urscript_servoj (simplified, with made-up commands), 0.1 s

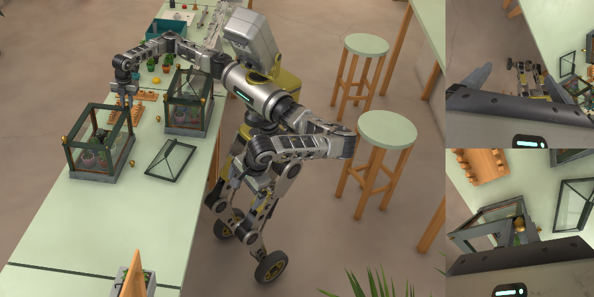R joints 88 81 -84 100 -90 94 157, 392 -440 204, 0 0 -100, -67 75 0, 23. L joints -35 117 51 83 -54 100 -162, 419 375 382, 0 -26 -97, 0 -97 26, 110. Torso joints 398. Base. Camera 1031 1019 1315, -48 -58 -66, -79 61 4
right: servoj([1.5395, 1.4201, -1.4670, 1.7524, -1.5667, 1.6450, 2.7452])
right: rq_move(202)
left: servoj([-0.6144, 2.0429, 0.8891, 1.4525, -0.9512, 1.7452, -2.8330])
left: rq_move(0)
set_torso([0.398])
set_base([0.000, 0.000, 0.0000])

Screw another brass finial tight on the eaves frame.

right: servoj([1.5393, 1.4200, -1.4667, 1.7525, -1.5667, 1.6451, 2.7535])
right: rq_move(178)
set_base([0.000, 0.000, 0.0003])
